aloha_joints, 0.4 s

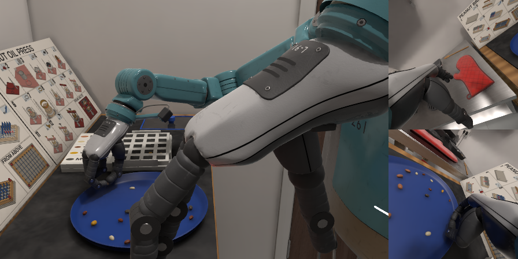R joints 47 43 -34 96 63 -66 -11, 562 -231 30, 4 4 -100, 76 65 6, 0, tips 18 37 106, 19 54 108, 6 44 66. L joints 78 56 -41 132 66 -106 60, 446 244 237, 0 0 -100, -100 0 0, 96, tips 15 12 123, 21 -106 124, 4 -106 125. Torso joints 280. Base. Camera 517 422 391, -20 -92 -35, -98 21 0
[1.359, 0.974, -0.717, 2.308, 1.153, -1.851, 1.043, 1.00, 0.015, 0.012, 0.123, 0.021, -0.106, 0.124, 0.004, -0.106, 0.125, 0.819, 0.744, -0.599, 1.669, 1.093, -1.155, -0.200, 0.00, 0.018, 0.037, 0.106, 0.019, 0.054, 0.108, 0.006, 0.044, 0.066, 0.280, 0.000, 0.000, 0.000]

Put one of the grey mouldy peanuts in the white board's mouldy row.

[1.360, 0.974, -0.717, 2.309, 1.154, -1.852, 1.044, 1.00, 0.015, 0.012, 0.123, 0.021, -0.106, 0.124, 0.004, -0.106, 0.125, 0.822, 0.771, -0.583, 1.704, 1.114, -1.178, -0.187, 0.00, 0.018, 0.041, 0.105, 0.019, 0.052, 0.107, 0.006, 0.044, 0.065, 0.280, 0.000, 0.000, 0.000]
